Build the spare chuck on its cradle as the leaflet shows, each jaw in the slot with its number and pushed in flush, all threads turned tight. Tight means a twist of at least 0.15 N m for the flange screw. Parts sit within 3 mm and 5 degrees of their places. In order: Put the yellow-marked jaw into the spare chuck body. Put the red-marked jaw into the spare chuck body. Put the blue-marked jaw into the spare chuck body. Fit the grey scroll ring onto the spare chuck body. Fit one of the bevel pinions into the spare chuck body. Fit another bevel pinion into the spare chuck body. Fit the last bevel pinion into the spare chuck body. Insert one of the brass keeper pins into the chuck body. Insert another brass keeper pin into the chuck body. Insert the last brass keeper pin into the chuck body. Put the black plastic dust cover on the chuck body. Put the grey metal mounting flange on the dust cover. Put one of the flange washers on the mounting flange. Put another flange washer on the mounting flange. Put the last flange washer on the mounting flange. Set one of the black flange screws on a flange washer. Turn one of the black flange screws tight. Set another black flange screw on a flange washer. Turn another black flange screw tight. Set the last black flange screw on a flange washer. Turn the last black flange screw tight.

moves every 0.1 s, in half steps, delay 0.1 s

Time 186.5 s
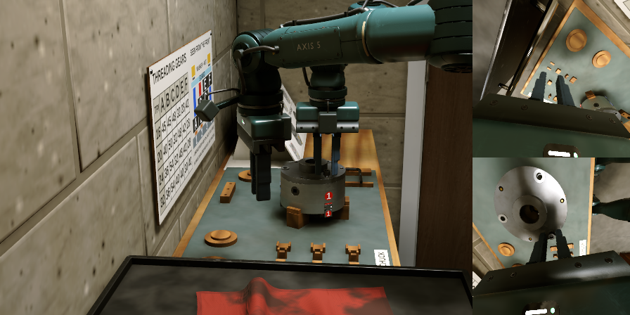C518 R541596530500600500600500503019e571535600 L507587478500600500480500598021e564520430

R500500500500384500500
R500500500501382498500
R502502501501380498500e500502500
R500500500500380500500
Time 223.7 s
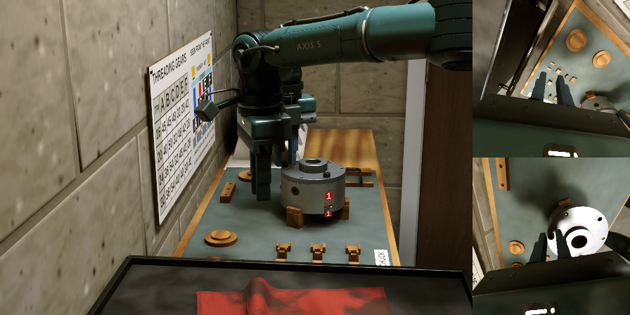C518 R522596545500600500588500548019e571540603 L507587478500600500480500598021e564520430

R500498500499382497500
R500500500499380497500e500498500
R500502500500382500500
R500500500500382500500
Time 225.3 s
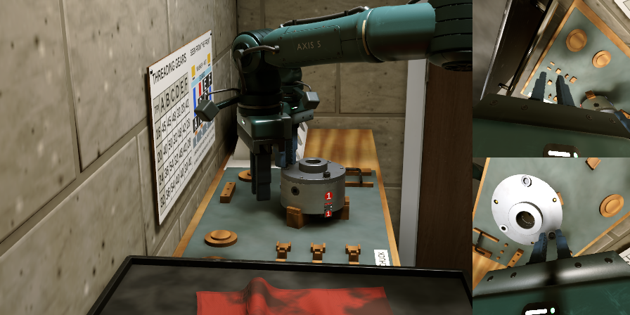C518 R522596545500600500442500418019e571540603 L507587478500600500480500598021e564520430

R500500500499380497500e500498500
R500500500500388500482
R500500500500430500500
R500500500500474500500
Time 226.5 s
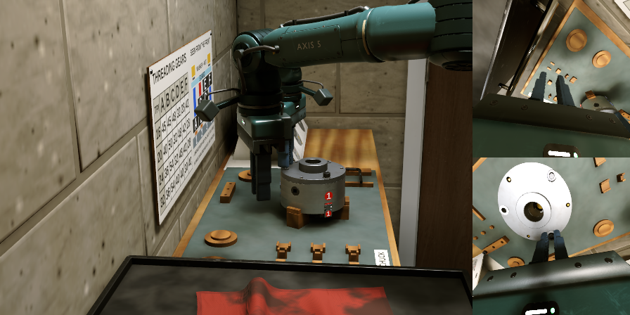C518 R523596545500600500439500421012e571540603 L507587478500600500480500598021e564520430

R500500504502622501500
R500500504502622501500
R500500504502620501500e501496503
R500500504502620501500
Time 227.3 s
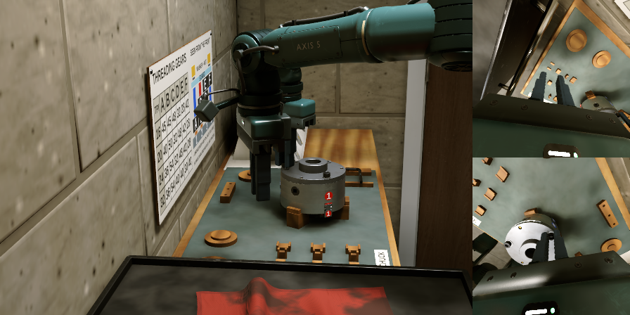C518 R522596545500600500437500578012e571540603 L507587478500600500480500598021e564520430

R503500504500620500500e499498502
R503500504500620500500
R503500504500620500500
R504500502500620500500e499498502
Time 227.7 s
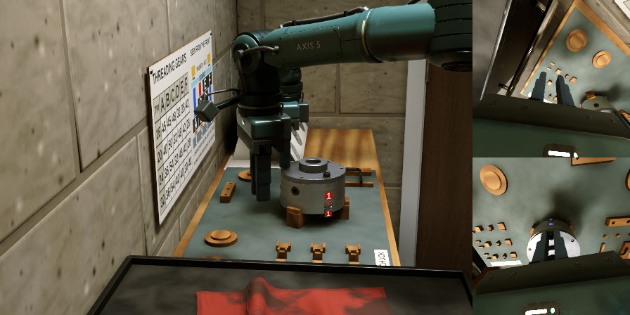C518 R522596545500600500522500598012e571541603 L507587478500600500480500598021e564520430

R502500501501620498500
R502500501501618498500
R502500501502618501500e498498499
R502500501502620501500
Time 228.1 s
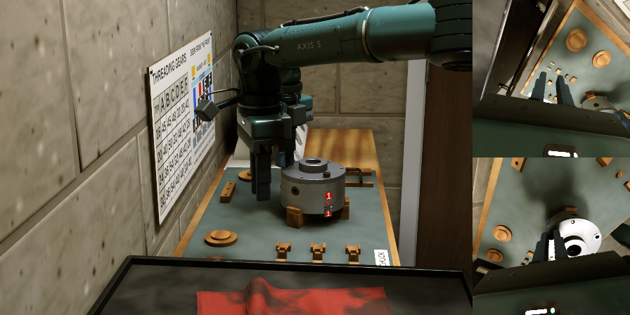C518 R522597545500600500590500543012e571540603 L507587478500600500480500598021e564520430

R502500501502620501500
R500500500500610500510e499496502
R500500500500570500506
hold
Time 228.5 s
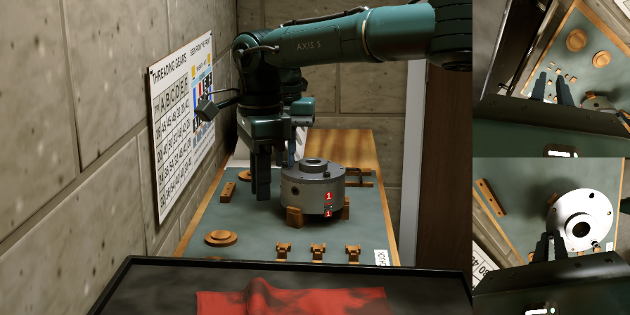C518 R522596545500600500592500460018e571540603 L507587478500600500480500598021e564520430

R500500500502504501500
hold
hold
hold
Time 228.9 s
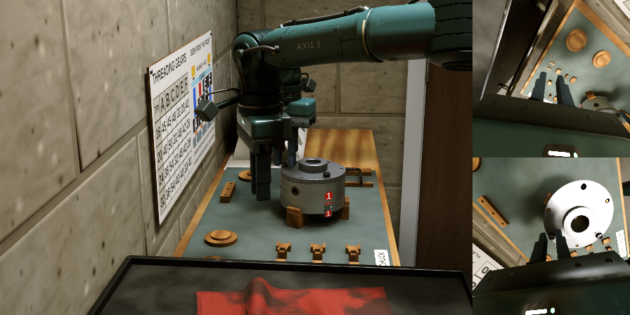C518 R522596545500600501591500458018e571540603 L507587478500600500480500598021e564520430

R500500500498450499500
R500500500498400499500
R500500500500380500500
R500500500500380500500e498496499
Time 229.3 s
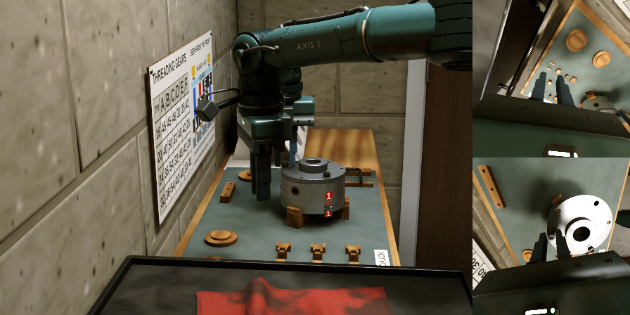C518 R522596545500600500599500517018e571541603 L507587478500600500480500598021e564520430

R500500500501382498500
R500500500501380498500
R500500500499382497500e500500500
R500500500498380499500
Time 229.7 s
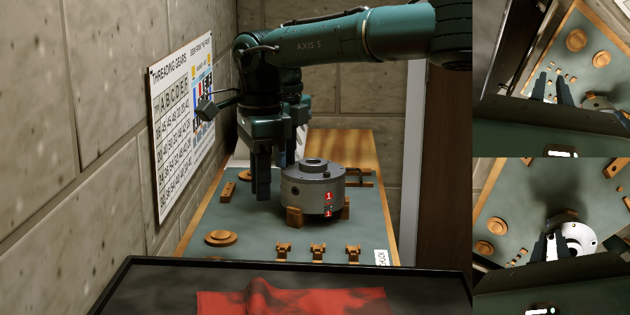C518 R522597545500600500549500587018e571540603 L507587478500600500480500598021e564520430

R500500500498380499500
R500500500500380500500e498498499
R500500500500382500500
R500500500501380498500
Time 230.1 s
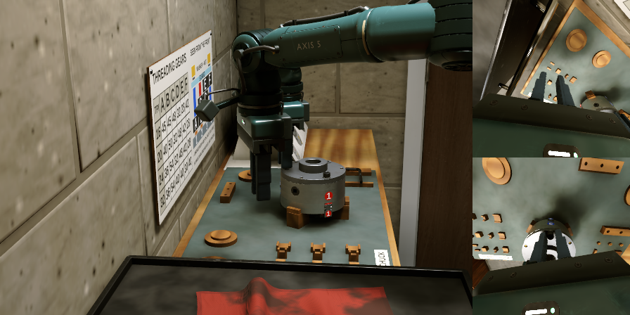C518 R522596545500600500462500592018e571540603 L507587478500600500480500598021e564520430

R500500500501380498500e498496499
R500500500500382500500
R500500500498382499500
R500500500499380497500
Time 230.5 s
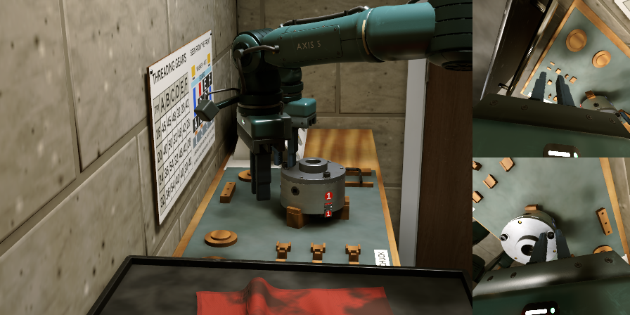C518 R522597545500600500404500527018e571541603 L507587478500600500480500598021e564520430

R500500500500380500500e498496499
R501500498500380500500
R500500500500382500500
R500500500500380500500e498498499
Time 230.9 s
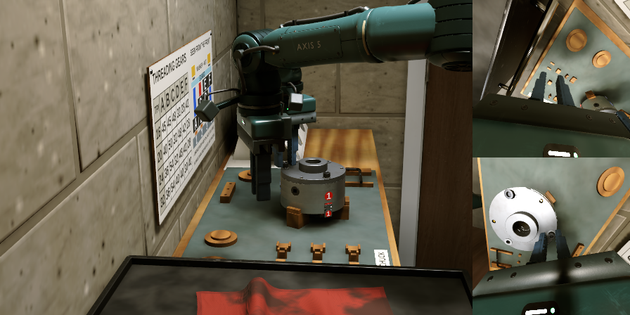C518 R522596545500600500419500442018e571541603 L507587478500600500480500598021e564520430

R499500502500382500500
R500500500501380498500
R500500500501380498500e500498500
R500500500498388499482
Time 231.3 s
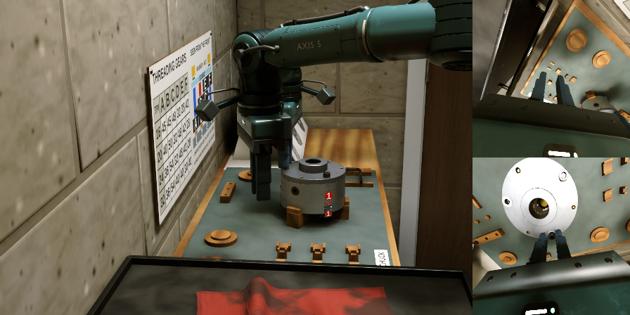C518 R522597545500600501495501400018e571540603 L507587478500600500480500598021e564520430

R500500500498430499500
hold
hold
R501500503500508500500
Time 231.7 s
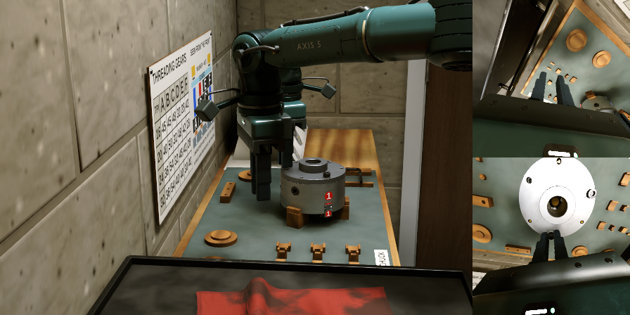C518 R522596545500600500526500403012e571541603 L507587478500600500480500598021e564520430

R501500503502550501500
R501500503502596501500e498496499
R501500503502616501500
R501500503502620501500
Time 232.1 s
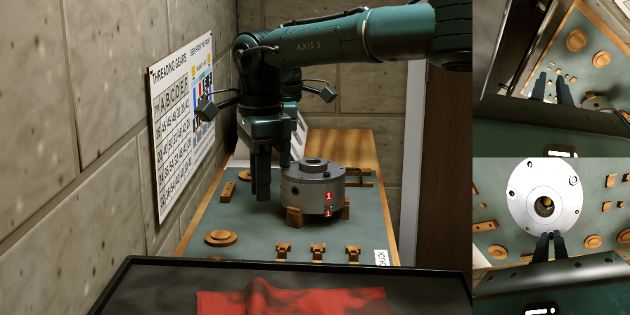C518 R522596545500600500469500405012e571540603 L507587478500600500480500598021e564520430

R501500503500622500500e498500499
R501500503500622500500
R501500503502620501500e500498500
R501500503502622501500
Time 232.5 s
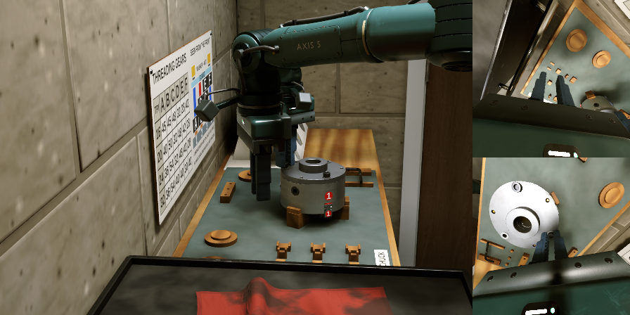C518 R522597545500600500406500465012e571541603 L507587478500600500480500598021e564520430

R501500503502622501500e500498500
R501500503500620500500
R501500503500620500500e499496502
R501500503502622501500
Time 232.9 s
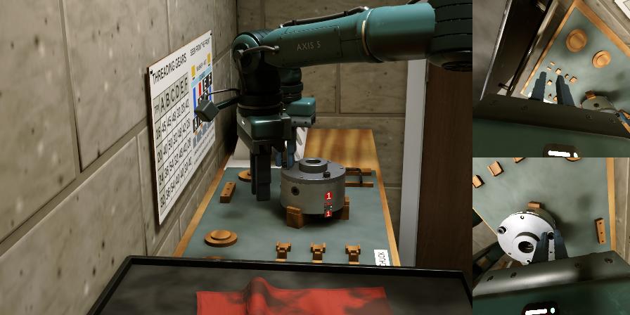C518 R522597545500600499415500552012e571540603 L507587478500600500480500598021e564520430

R501500503502622501500
R501500503500622500500e499498502
R501500503500622500500
R501500503500622500500
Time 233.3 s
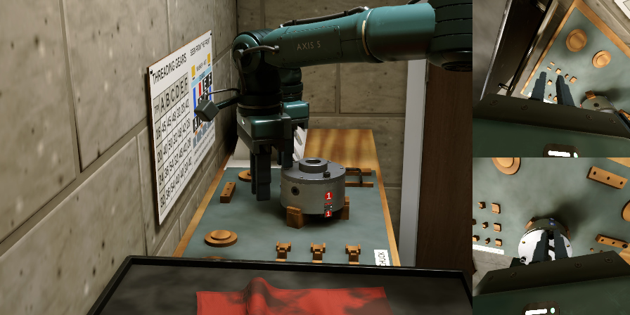C518 R522597545500600500488500599012e571540603 L507587478500600500480500598021e564520430

R501500503502622501500e498498499
R501500503502622501500
R501500503500620500500
R501500503500620500500e499498502
